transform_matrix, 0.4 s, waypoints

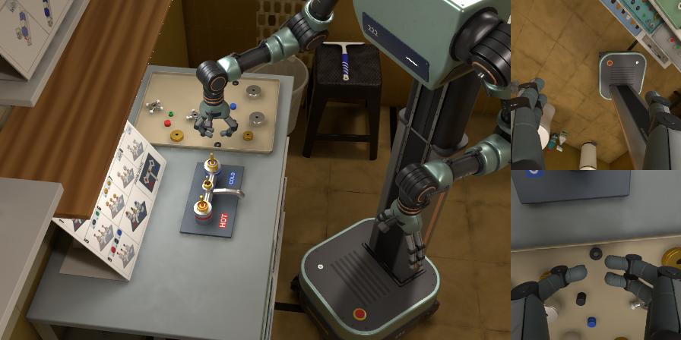R 411 -375 901, 0 0 -100, 76 -66 0, 20, tips 0 -19 130, 12 18 130, -12 18 130. L 242 248 967, -1 -2 -100, -7 -100 2, 126, tips 0 75 145, 12 -74 147, -12 -74 147. Base. Camera 997 778 2244, -34 -55 -76, -84 54 -1
right matrix: 0.655 0.755 -0.004 0.411 0.755 -0.655 0.002 -0.375 -0.001 -0.004 -1.000 0.901; gripper: 0.020; thumb: 0.000 -0.019 0.130; index: 0.012 0.018 0.130; middle: -0.012 0.018 0.130
left matrix: 0.998 -0.065 -0.008 0.242 -0.065 -0.998 -0.017 0.248 -0.007 0.018 -1.000 0.967; gripper: 0.126; thumb: 0.000 0.075 0.145; index: 0.012 -0.074 0.147; middle: -0.012 -0.074 0.147
base: 0.000 0.000 0.000

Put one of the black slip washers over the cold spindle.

right matrix: 0.743 0.669 -0.004 0.411 0.669 -0.743 0.003 -0.375 -0.001 -0.005 -1.000 0.887
left matrix: 0.998 -0.065 -0.008 0.243 -0.065 -0.998 -0.017 0.249 -0.007 0.017 -1.000 0.967
